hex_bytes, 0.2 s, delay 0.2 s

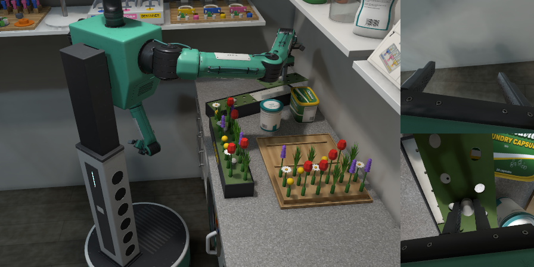R 394 844 1733, 0 100 -6, 42 -5 -91, 22. L -396 1353 1865, -54 44 72, 75 64 16, 110. Base. Camera 1939, -1 56 83, 100 2 0

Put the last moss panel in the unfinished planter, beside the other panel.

7FD6CD91276B7BF808FEC800800800800800800000800800800
